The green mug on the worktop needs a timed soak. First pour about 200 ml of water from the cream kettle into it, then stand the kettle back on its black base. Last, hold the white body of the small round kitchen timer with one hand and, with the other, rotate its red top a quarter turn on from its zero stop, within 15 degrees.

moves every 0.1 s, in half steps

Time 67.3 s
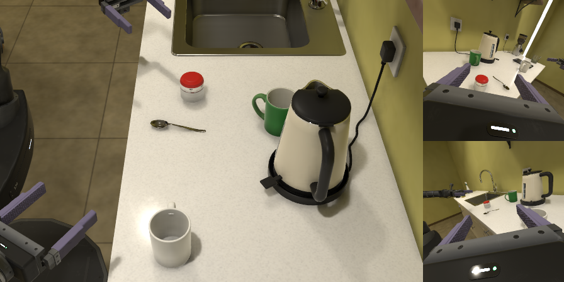C544 R438685403553507585585499447110e321666362 L463686546564513424424495435110e337660594

hold
R507498502498504501500
R520498504497508505495
R539496508495516510500
R559492510493524514491
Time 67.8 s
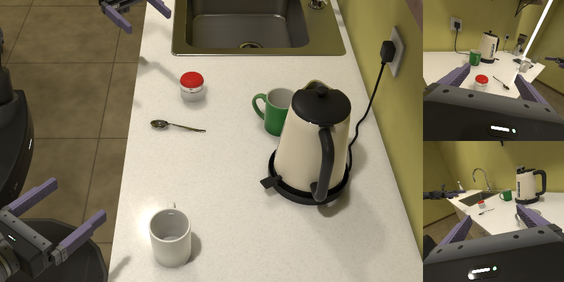C544 R445685404560512579580502440110e322663362 L463686546564513424424495435110e337660594

R571492512490530516500
R578492514489532518487
R581492514489532518500e534440515
R581494514492532518496e543438519
R585494516492534518500e558426527
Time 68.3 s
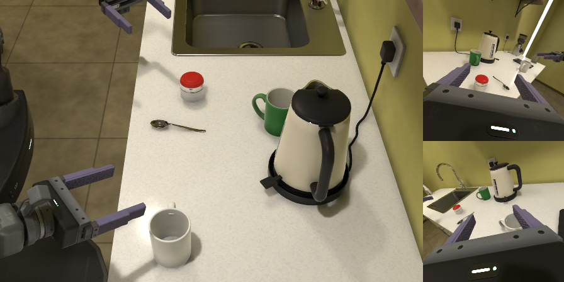C544 R467683408576531558558508419093e331646367 L463686546564513424424495435110e337661594

R591494516490534516495
R595496515490532516500
R599496517489532518494
R602498520490532516500
R603500521491530514495
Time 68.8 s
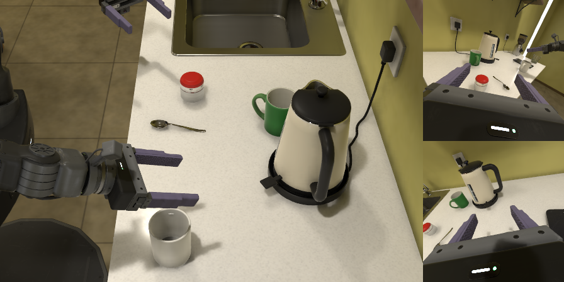C544 R491682412582547533534508406082e356622383 L463686546564513424424495435110e337660594

R604502519491528514500
R602500520492526512495
R603502521492522509500
R603506521492520509495
R602508523494518508500
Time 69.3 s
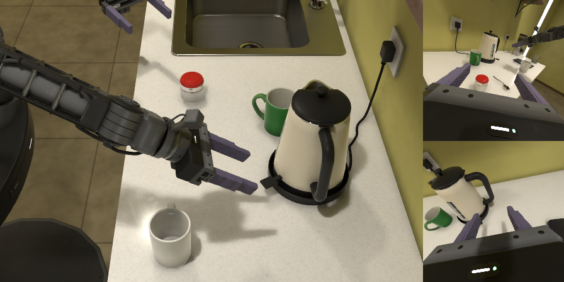C544 R520684418580559511512503401067e387615423 L464686547564513424424495435110e337660594

R602508526495516507495
R599510522495512504500
R595512524497508503500
R577510518498506501500
R552508514500504500500
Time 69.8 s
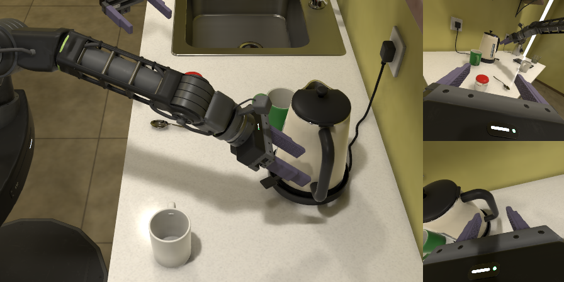C544 R547688425577564501502500400062e411633444 L464686547564513424424495435110e337660594

R527502506
R508498501500500497497
R499496498500500497497
R499498498500500500497
R499498498
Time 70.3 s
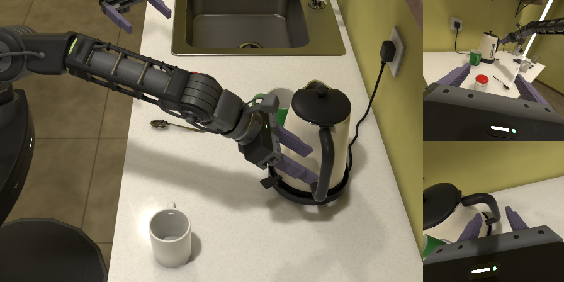C544 R549688426577563501501500400059e415636444 L464686547564513424424495435110e337660594

hold
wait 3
R496498495
hold
hold
R499500498
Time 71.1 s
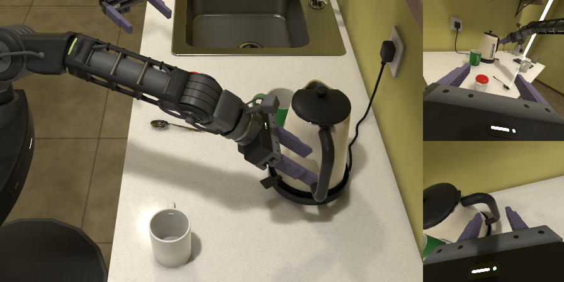C544 R549688425577563501501500400059e414636444 L464686547564513424424495435110e337660594

R509508498
R520516499500500500497
R530524498
R536528498
R538530498500500497497
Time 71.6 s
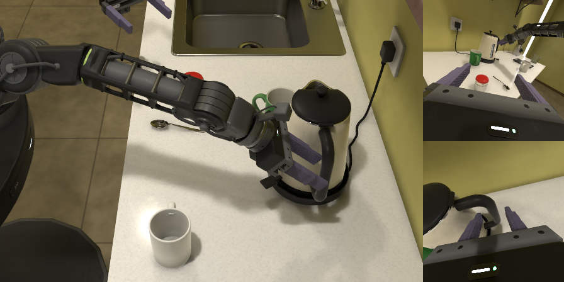C544 R555692425577564500501499400056e421643443 L464686547564513424424495435110e337660594

R537528500500500497496
R528522499
R517514498
R507506499
hold
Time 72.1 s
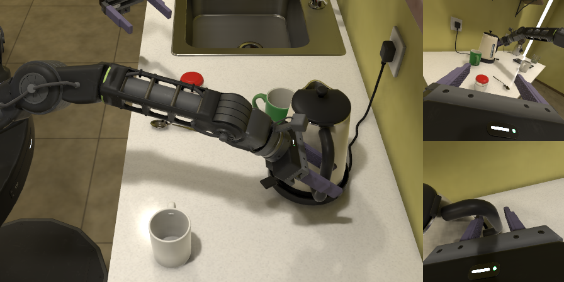C544 R563699426578563500501499400052e427652441 L464686547564513424424495435110e337660594

hold
R497498497500500500460
R497498497500500500460
R497498497500500500460
hold
hold
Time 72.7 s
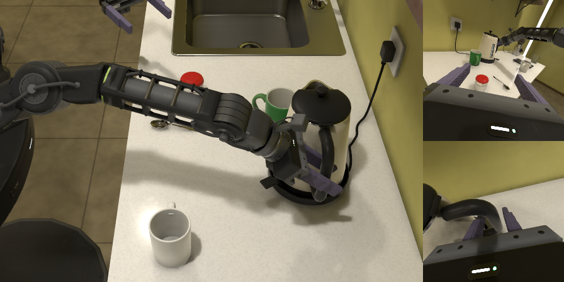C544 R563699426578563500501499400040e427652441 L464686547564513424424495435110e337660594

R499498498502500499460
R499498498502500499465
hold
hold
hold
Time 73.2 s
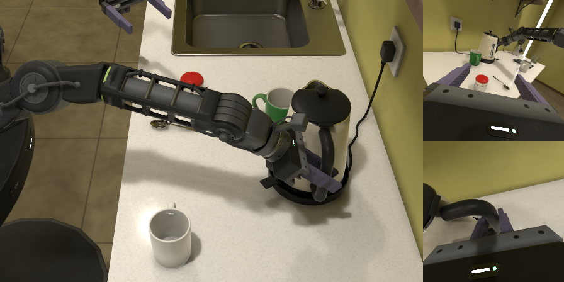C544 R563699425578563499501498400024e427652441 L464686547564513424424495435110e337660594

hold
hold
R497492500
R497484500
R497470500
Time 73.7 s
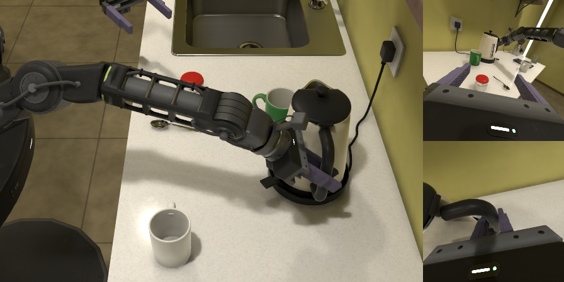C544 R563699425577563499501497400023e427652441 L464686547564513424424495435110e337660594

R497452500
R496442501
R493438501514500498500
R493450501
R494466500
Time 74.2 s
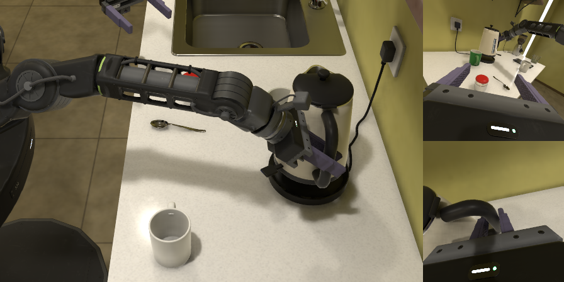C544 R563687426578563499501497400025e426650440 L464686547564513424424495435110e337660594

R496484498
hold
R494492500
hold
R493490501511500501500
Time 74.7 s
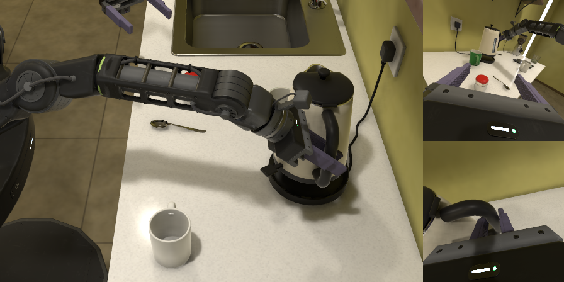C544 R563686425578563499501497400025e426650439 L464686547564513424424495435110e337660594

R494488500
R494484500507500499500
R493474504499498498500
R493464514493496498500
R493458519485494498500
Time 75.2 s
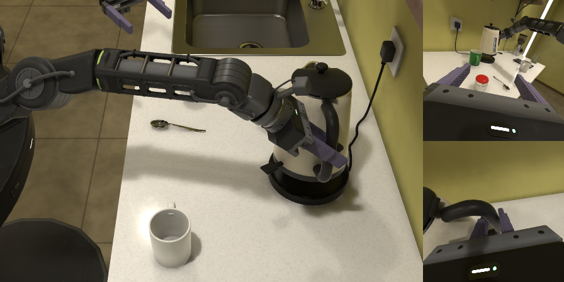C544 R563681427579562495503487401025e426650441 L464686547564513424424495435110e337660594

R494458527480492496500
R494456527478492496500
R495454525478492496500
R494452524478492496500
R494452524476492497500
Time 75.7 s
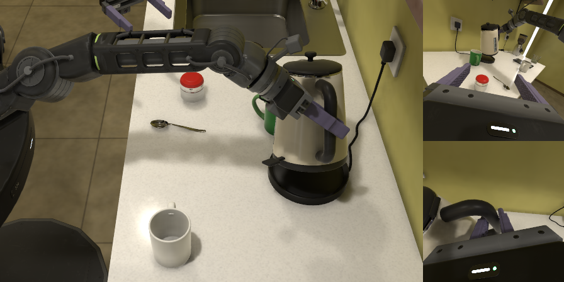C544 R563671434582555483510458410025e424651448 L464686547564513424424495435110e337660594

R494452527475492495500
R494454527476492494500
R495458525473492494500
R495462525473492494500
R495472525473492494500
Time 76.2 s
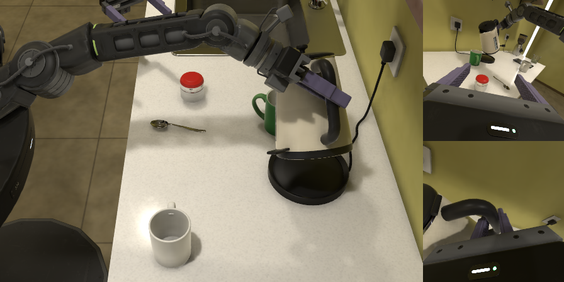C544 R563661442586543474513432428023e423652453 L464686547564513424424495435110e337660594

R494480527473492494500
R494488524475494493500
R494494524475494493500
R491496521479496494500
R490496516483498496500
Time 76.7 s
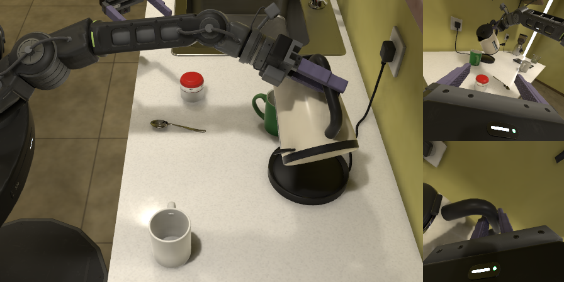C544 R563660448590530469510415448023e418655464 L464686547564513424424495435110e337660594

R492496509487498498500
R493494504494498500500
R494492500497500500500
hold
R496494498500500500500
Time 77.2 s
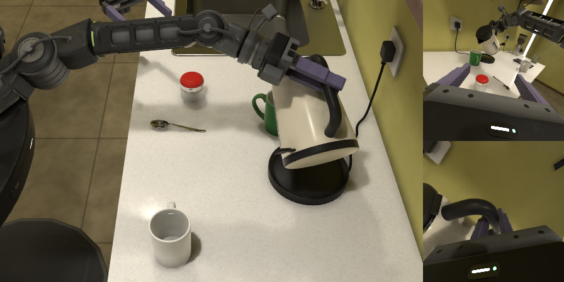C544 R563660450591527468510411455023e418657467 L464686547564513424424495435110e337660594

hold
R493494498500500500500
hold
R496492498500500500500
R496492498500500500500
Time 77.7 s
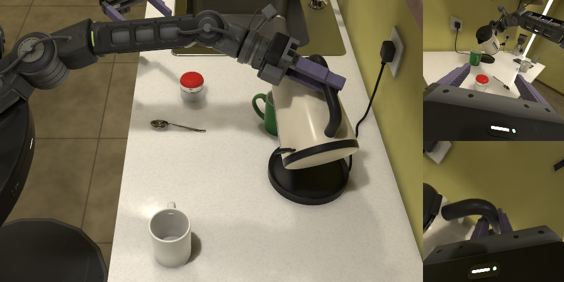C544 R563660450591526467510411456023e417657467 L464686547564513424424495435110e337660594

hold
R493492498500500500500
hold
hold
R496494498
